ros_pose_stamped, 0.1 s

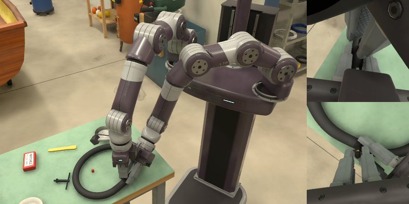R 541 -131 67, 0 0 -100, -85 -53 0, 17. L 531 -131 22, 77 -8 -64, -9 -100 1, 23. Base. Camera 1039 325 839, -68 -45 -58, -56 83 0
right_pose: {position: {x: 0.5414, y: -0.1310, z: 0.0667}, orientation: {x: -0.874, y: 0.486, z: 0.001, w: 0.001}}
right_gripper: {position: 0.0169}
left_pose: {position: {x: 0.5313, y: -0.1307, z: 0.0219}, orientation: {x: 0.904, y: -0.041, z: 0.425, w: 0.024}}
left_gripper: {position: 0.0230}
base: {forward: 0.0000, left: 0.0000, turn_left: 0.000}

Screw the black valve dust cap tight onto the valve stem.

right_pose: {position: {x: 0.5410, y: -0.1315, z: 0.0667}, orientation: {x: -0.963, y: 0.269, z: -0.002, w: -0.001}}
left_pose: {position: {x: 0.5314, y: -0.1307, z: 0.0219}, orientation: {x: 0.904, y: -0.041, z: 0.425, w: 0.024}}
left_gripper: {position: 0.0000}
base: {forward: 0.0002, left: 0.0002, turn_left: 0.000}
